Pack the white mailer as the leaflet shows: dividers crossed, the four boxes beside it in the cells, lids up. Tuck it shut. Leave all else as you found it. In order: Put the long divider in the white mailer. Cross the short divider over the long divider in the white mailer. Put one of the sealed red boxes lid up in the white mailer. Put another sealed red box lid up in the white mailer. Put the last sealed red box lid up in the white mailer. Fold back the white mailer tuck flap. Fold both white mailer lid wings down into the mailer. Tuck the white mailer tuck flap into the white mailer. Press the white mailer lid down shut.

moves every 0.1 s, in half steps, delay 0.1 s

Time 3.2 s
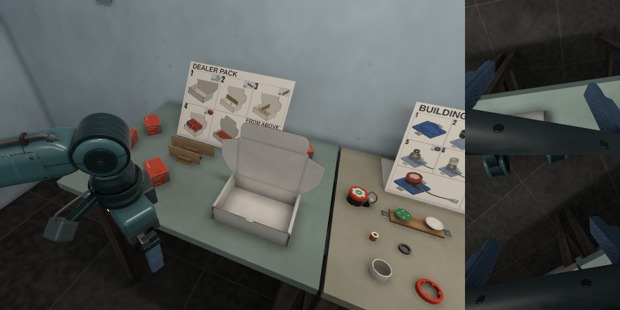C540 R519598250500600500430500572110e580557208 L460601308500600500430500571110e390553282

hold
B501501500
B502504501
B504507502
B507511503
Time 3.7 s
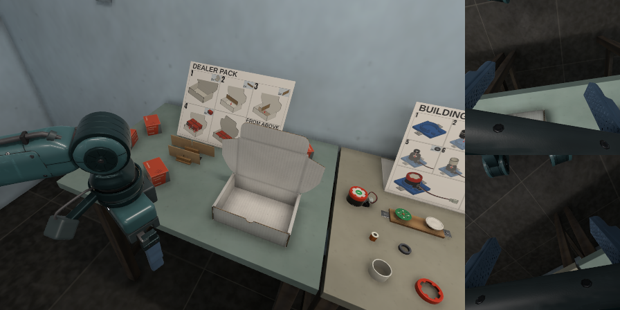C540 R519598251500600500430500572110e580557209 L460601309500600500430500571110e390553283

B509515504
B511519504
B513522505
B515525506
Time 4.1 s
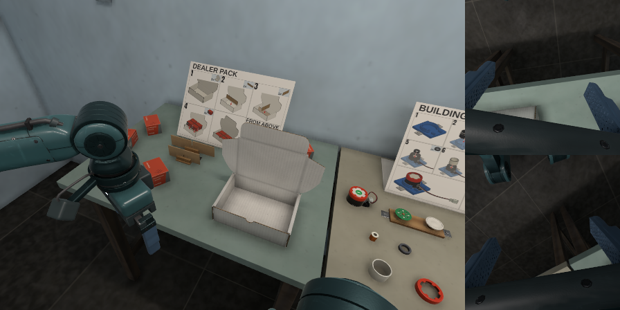C540 R516598259500600500429500571110e578557217 L456601317500600500429500570110e387553289

B516528507
B518530508
B519532508
B520534508
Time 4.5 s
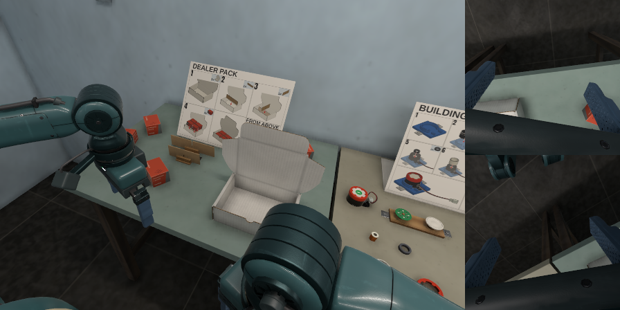C540 R511598274500600500428500569110e574557233 L450601331500600500427500569110e382553300

B521536509
B522536509
B522537509
B522538509
